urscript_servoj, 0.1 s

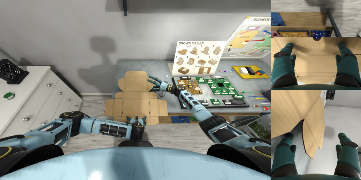R joints 25 27 -33 56 129 -51 -113, 578 -128 79, 46 86 -20, 0 23 97, 112, tips 18 -66 131, 19 66 131, -19 66 131, -19 -66 131. L joints 35 17 -100 107 2 -89 10, 306 -9 1, 50 0 -87, 0 100 0, 112, tips 18 66 131, 19 -66 131, -19 -66 131, -19 66 131. Torso joints 760. Base. Head 0 56. Camera 124 -1 668, 56 0 -83, 0 -100 0
servoj([0.4424, 0.4672, -0.5828, 0.9696, 2.2485, -0.8945, -1.9706]) # right
rq_move(0) # right
set_thumb([0.018, -0.066, 0.131]) # right
set_index([0.019, 0.066, 0.131]) # right
set_middle([-0.019, 0.066, 0.131]) # right
set_ring([-0.019, -0.066, 0.131]) # right
servoj([0.6191, 0.3005, -1.7540, 1.8708, 0.0394, -1.5590, 0.1694]) # left
rq_move(0) # left
set_thumb([0.018, 0.066, 0.131]) # left
set_index([0.019, -0.066, 0.131]) # left
set_middle([-0.019, -0.066, 0.131]) # left
set_ring([-0.019, 0.066, 0.131]) # left
set_torso([0.760])
set_base([0.000, 0.000, 0.0000])
set_head([-0.0023, 0.9799])

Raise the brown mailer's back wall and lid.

servoj([0.4378, 0.4431, -0.6050, 0.9994, 2.2345, -0.8446, -1.9560]) # right
servoj([0.6334, 0.3049, -1.7529, 1.9246, 0.0199, -1.6126, 0.1687]) # left
set_thumb([0.019, 0.066, 0.131]) # left
set_base([0.000, 0.000, -0.0001])
set_head([-0.0051, 0.9789])
